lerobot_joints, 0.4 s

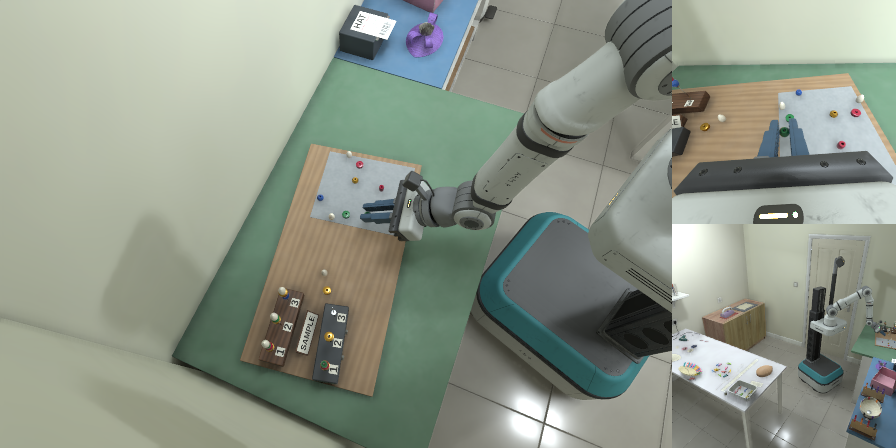R joints -49 50 118 -155 46 -6, 512 426 71, 73 40 -55, 47 -88 0, 13. Torso joints 478. Camera 275 721 900, 30 -26 -92, -73 -68 -5
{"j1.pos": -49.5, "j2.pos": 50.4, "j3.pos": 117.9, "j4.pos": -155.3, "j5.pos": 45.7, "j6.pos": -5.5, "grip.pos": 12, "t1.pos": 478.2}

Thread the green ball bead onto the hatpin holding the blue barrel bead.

{"j1.pos": -58.5, "j2.pos": 47.0, "j3.pos": 112.3, "j4.pos": -141.6, "j5.pos": 39.0, "j6.pos": -15.0, "grip.pos": 0, "t1.pos": 478.2}
